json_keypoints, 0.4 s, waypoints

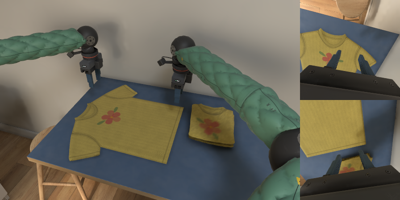R 959 -73 125, 0 0 -100, 100 8 0, 54. L 928 313 119, 0 0 -100, 100 8 0, 54. Camera 239 -243 669, 73 30 -61, 38 -92 0
{"right": {"points": [958.4, -73.0, 245.5, 922.0, -76.2, 125.3, 995.8, -70.4, 125.6]}, "left": {"points": [928.4, 313.7, 239.0, 965.3, 316.3, 119.0, 891.5, 310.5, 119.0]}}

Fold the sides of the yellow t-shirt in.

{"right": {"points": [958.8, -74.3, 135.9, 922.1, -77.4, 15.8, 995.9, -71.7, 16.0]}, "left": {"points": [928.8, 309.6, 135.4, 966.0, 313.0, 15.5, 892.2, 307.2, 15.3]}}
